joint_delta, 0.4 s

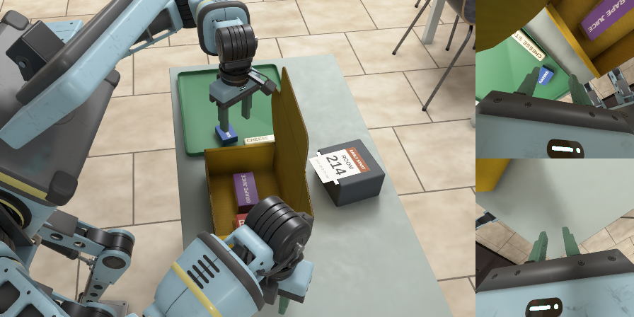R joints 138 43 -84 86 98 -104 -28, 583 -265 130, 1 0 -100, 96 -29 1, 30. L joints 135 45 -80 112 102 -102 27, 479 196 113, -1 -1 -100, -67 -74 1, 57. Torso joints 247. Base. Camera 566 -680 916, -6 68 -73, 100 9 0

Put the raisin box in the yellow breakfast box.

R499500500500500500499500 L470644512597490500259500 B500500500
